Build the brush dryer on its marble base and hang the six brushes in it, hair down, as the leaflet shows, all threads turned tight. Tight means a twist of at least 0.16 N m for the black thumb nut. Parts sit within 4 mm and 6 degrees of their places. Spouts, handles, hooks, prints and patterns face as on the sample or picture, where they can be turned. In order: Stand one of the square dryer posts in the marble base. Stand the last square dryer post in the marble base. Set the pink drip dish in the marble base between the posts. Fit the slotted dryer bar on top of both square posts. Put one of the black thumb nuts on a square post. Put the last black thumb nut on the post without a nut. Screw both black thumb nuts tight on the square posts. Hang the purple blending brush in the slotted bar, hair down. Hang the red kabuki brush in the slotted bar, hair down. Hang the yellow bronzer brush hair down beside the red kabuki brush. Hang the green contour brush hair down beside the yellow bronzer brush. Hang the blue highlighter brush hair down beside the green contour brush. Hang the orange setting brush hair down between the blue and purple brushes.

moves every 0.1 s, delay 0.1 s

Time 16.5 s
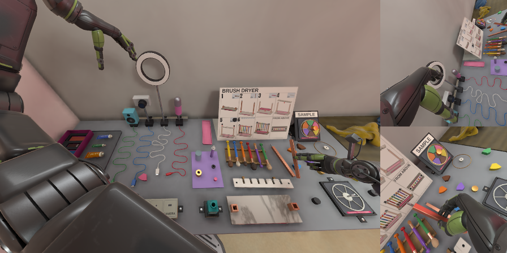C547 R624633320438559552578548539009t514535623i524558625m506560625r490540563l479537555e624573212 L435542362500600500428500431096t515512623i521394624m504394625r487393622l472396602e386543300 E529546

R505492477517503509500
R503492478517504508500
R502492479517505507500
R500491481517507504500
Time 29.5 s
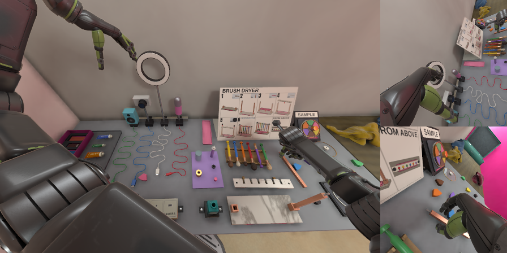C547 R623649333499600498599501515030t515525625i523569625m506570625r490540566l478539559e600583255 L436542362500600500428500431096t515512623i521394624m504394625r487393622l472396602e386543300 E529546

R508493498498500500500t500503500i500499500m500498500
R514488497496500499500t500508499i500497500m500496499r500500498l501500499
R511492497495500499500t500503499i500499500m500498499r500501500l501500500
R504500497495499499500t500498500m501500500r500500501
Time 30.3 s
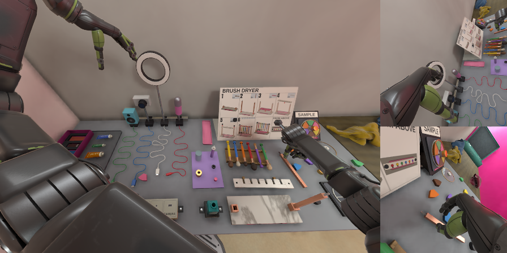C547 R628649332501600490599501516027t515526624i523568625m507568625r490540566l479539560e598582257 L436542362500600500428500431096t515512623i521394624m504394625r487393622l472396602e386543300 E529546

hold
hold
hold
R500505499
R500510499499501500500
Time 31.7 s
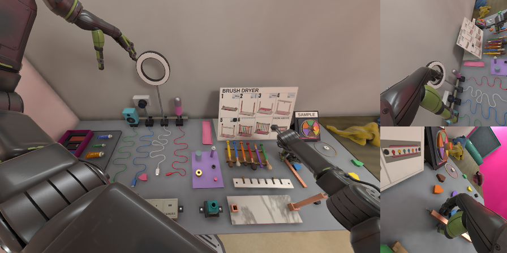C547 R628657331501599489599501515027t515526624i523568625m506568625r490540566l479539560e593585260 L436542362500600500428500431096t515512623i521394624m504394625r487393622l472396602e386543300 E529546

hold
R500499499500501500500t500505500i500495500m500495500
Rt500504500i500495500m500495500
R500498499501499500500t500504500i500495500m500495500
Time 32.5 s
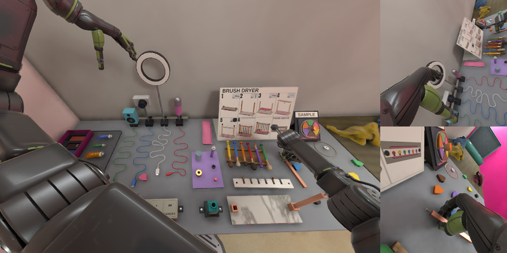C547 R627657332501599490599501515012t515531625i524558626m506559626r490540566l479539560e594585259 L436542362500600500428500431096t515512623i521394624m504394625r487393622l472396602e386543300 E529546

Rt502522493i499493497m499491496r500500497l500500497
Rt502525491i498489496m499488495l501500497
R500499498l501499497
Rr500500499l501499497
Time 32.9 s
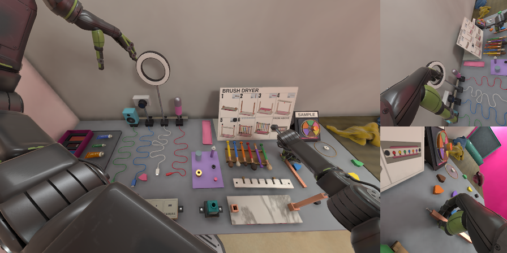C547 R627657332501599490599501515009t515535624i524559625m506558625r490540563l479539557e594585259 L436542362500600500428500431096t515512623i521394624m504394625r487393622l472396602e386543300 E529546

hold
hold
hold
hold
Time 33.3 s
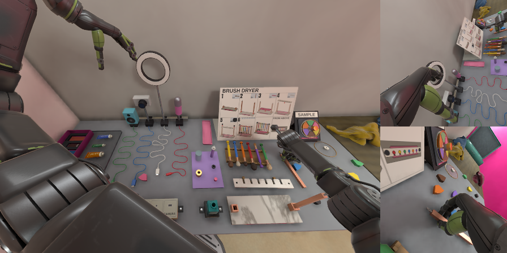C547 R627657332501599490599501515009t515535624i524558625m506558625r490540563l479538554e594585259 L436542362500600500428500431096t515512623i521394624m504394625r487393622l472396602e386543300 E529546

hold
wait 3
R500492499
R500484499
R501476498
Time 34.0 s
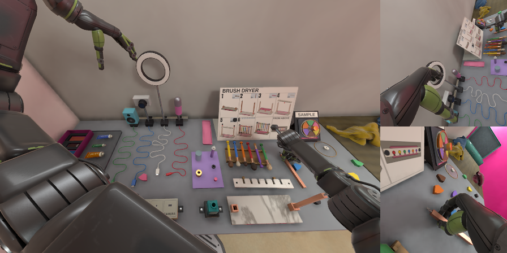C547 R627655332501599490599501515009t515535624i524558625m506558625r490540563l479538554e595584258 L436542362500600500428500431096t515512623i521394624m504394625r487393622l472396602e386543300 E529546

R500472498501499500500
R496466500504497501500
R491464500507494501500
R487466501510490502500
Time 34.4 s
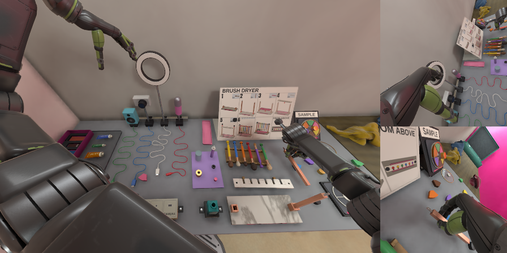C547 R626642332501600494598500519009t515535624i524558625m506558626r490540563l479538554e604578253 L436542362500600500428500431096t515512623i521394624m504394625r487393622l472396602e386543300 E529546

R483471503511487503500
R482473504513486504500
R482474503513486504500
R482475503513486503500
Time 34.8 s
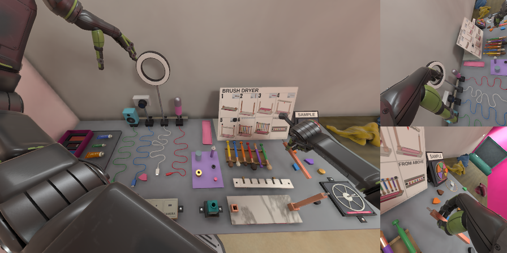C547 R620632334497600509594499534009t515535624i524558625m506558626r490540563l479538554e611576245 L435542362500600500428500431096t515512623i521394624m504394625r487393622l472396602e386543300 E529546

R481476503513486503500
R478477501513486504500
R476477498513486505500
R472479495513486505500
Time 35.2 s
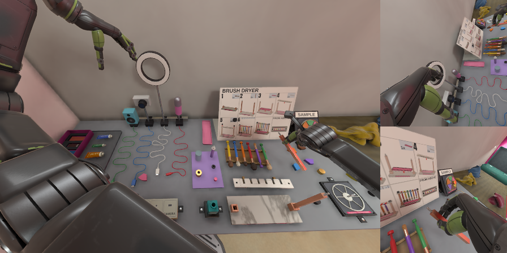C547 R609620337488595529583494555009t515535624i524558625m506558626r490540563l479538554e617575233 L435542362500600500428500431096t515512623i521394624m504394625r487393622l472396602e386543300 E529546

R468480492513486505500
R466481490513487506500
R465484487512487506500
R464487482511486507500
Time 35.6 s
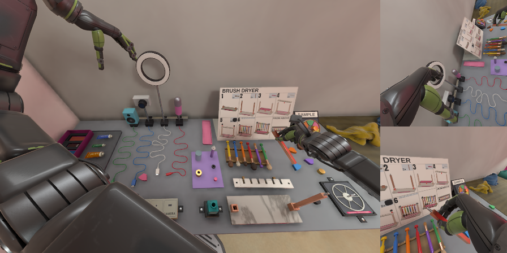C547 R595612334473586543572488569009t515535624i524558625m506558625r490540563l479538554e620577224 L435542362500600500428500431096t515512623i521394624m504394625r487393622l472396602e386543300 E529546

R465492476510485508500
R466497470509484509500
R466500466508484510500
R466502464507484510500
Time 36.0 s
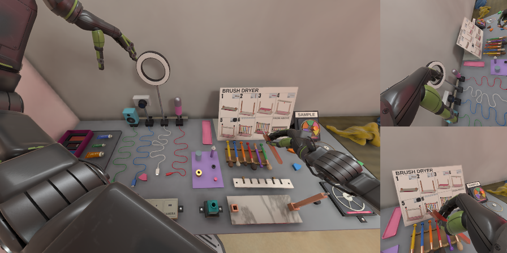C547 R579609324453575547556485581009t515535624i524558625m506558625r490540563l479538554e622579211 L435542362500600500428500431096t515512623i521394624m504394625r487393622l472396602e386543300 E529546

R467504463507485510500
R466504463506485510500
R466504463506484510500
R467503462506484510500
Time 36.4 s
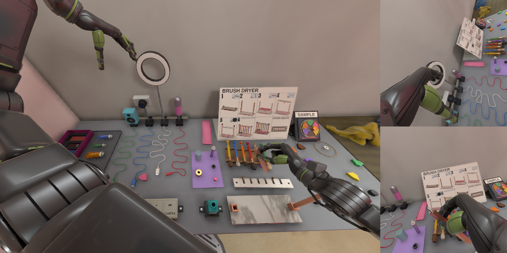C547 R563610308433562541539483591009t515535624i524558625m506558625r490540563l479538554e622580199 L435542362500600500428500431096t515512623i521394624m504394625r487393622l472396602e386543300 E529546

R470502461506484510500
R473500460505483510500
R476498460504483510500
R480496459503484510500
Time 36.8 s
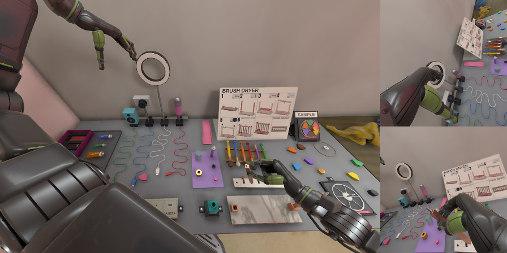C547 R550610294418550529521480596009t515535624i524558625m506558625r490540563l479538554e623576194 L436542363500600500428500431096t515512623i521394624m504394625r487393622l472396602e386543300 E529546

R482496458502484510500
R484498459502484510500
R485502461502485509500
R489507472501489506500
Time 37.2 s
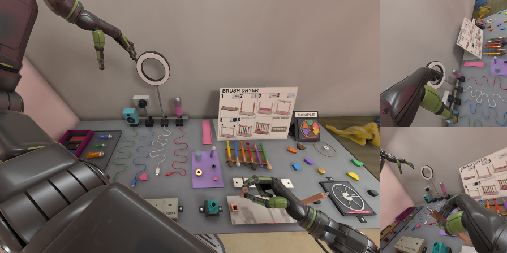C547 R541609274406534509500477597008t515535624i524558625m506558625r490540563l479538554e625566193 L436542363500600500428500431096t515512623i521394624m504394625r487393622l472396602e386543300 E529546

R495509486500494503500
R499507495
R500502498500499500500
R500500499
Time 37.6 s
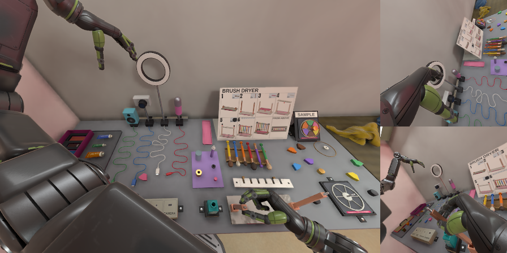C547 R539611268405530502494476597008t515535624i523558625m506558625r490540563l479538554e625567194 L436542363500600500428500431096t515512623i521394624m504394625r487393622l472396602e386543300 E529546

hold
hold
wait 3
R501499500
hold
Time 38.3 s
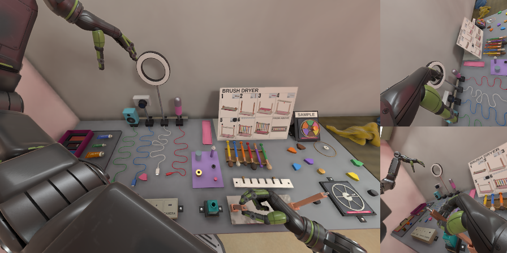C547 R539612268405530501494476597008t515535624i523558625m506558625r490540563l479538554e625566194 L436542363500600500428500431096t515512623i521394624m504394625r487393622l472396602e386543300 E529546

hold
hold
R500499499501500498500
R499498500501500495500
R499500500
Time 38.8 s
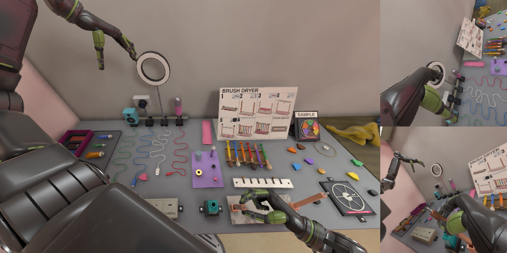C547 R539612268405531501493476597008t515535624i523558625m506558625r490540563l479538554e625566194 L436542363500600500428500431096t515512623i521394624m504394625r487393622l472396602e386543300 E529546

R500503499
R500504498
R500503498
R499502497
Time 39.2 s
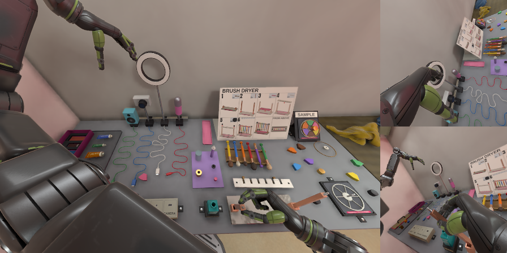C547 R538613268406534501493476597008t515535624i523558625m506558625r490540563l479538554e625566195 L436542363500600500428500431096t515512623i521394624m504394625r487393622l472396602e386543300 E529546

R498501497
R498500497499500500500
R500500499498500502500
R507500505494500506500
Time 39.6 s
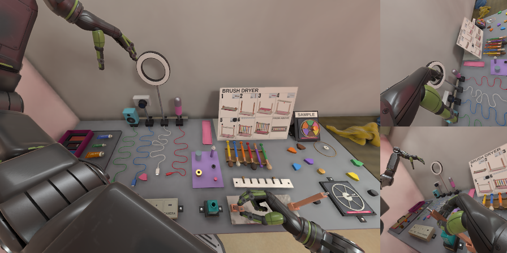C547 R537614268406534501493477597008t515535624i523558625m506558625r490540563l479538554e625567195 L436542363500600500428500431096t515512623i521394624m504394625r487393622l472396602e386543300 E529546

R513502511490500509500
R516504515489500511500
R515507516489500511500
R512511511492500508500
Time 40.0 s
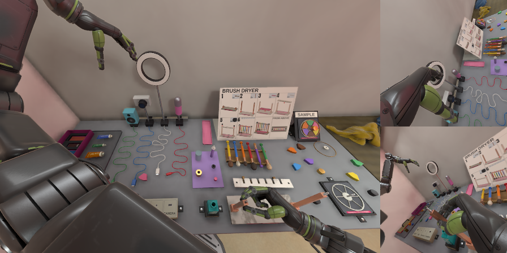C547 R542614272403522498495488599008t515535624i523558625m506558625r490540563l479538554e626567200 L436542363500600500428500431096t515512623i521394624m504394625r487393622l472396602e386543300 E529546

R507512506495500504500
R503511501
R501508499
hold
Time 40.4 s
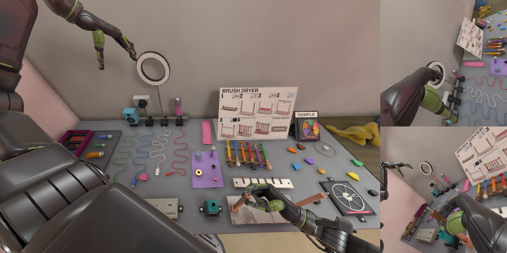C547 R545619275401514496496496600008t515535624i523558625m506558625r490540563l479538554e625569205 L436542363500600500428500431096t515512623i521394624m504394625r487393622l472396602e386543300 E529546

hold
R501500499500500500500t501518494i499492497m500491496
R500500499499500500500t500506498i500497499m500497499
R500500499t500499500i500501500m500501500
R500500499501500500500t500497500i500503500m500503500
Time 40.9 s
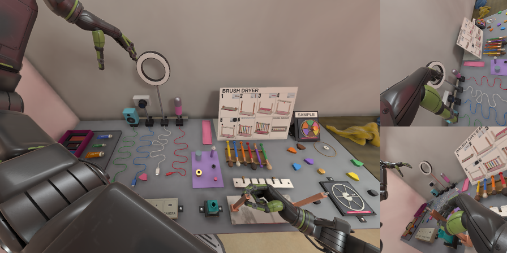C547 R545620275401514496496497600009t516534624i524559625m506558626r490540563l479538554e625569205 L436542363500600500428500431096t515512623i521394624m504394625r487393622l472396602e386543300 E529546

Rt500496500i500505500m500505500
Rt499490500i500510500m500511500r500500502l500500502
Rt499492500i500508500m500509500
Rt500495500m500505500l500501504
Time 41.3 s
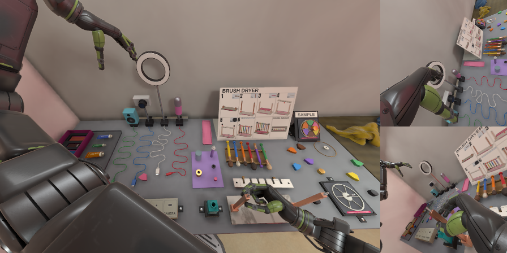C547 R545620275401514496496496600026t515526625i524567625m506567626r491540564l479538556e625570206 L436542363500600500428500431096t515512623i521394624m504394625r487393622l472396602e386543300 E529546

Rt500499500i500501500r500500502
hold
R501499498l500500501
Rl500500501
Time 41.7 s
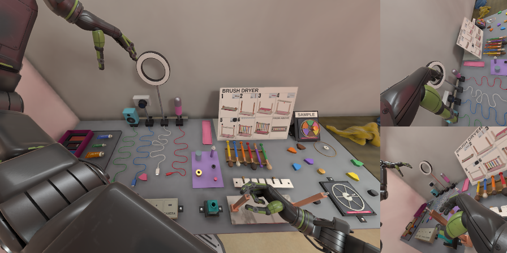C547 R545620275401514496496496600031t515524624i524569625m506570626r491540566l479539559e625570206 L436542363500600500428500431096t515512623i521394624m504394625r487393622l472396602e386543300 E529546

R500499498
hold
hold
hold
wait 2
